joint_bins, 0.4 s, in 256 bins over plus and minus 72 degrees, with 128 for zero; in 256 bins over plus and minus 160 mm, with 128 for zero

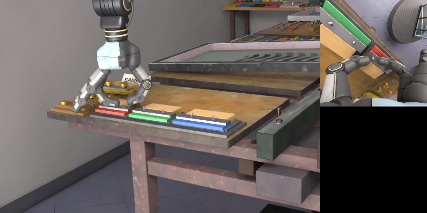R joints 23 31 39 135 -46 26 -118, 504 89 38, 2 0 -100, -99 12 -2, 18, tips 0 -22 158, 30 124 158, 0 19 160, -30 124 158. Torso joints 589. Base. Camera 295 -1281 431, 21 94 -28, 97 -24 -6

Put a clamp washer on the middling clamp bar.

118 127 129 126 133 131 140 30 128 128 128 128 129 127 128 128 128 128 128 128 128 128 128 128
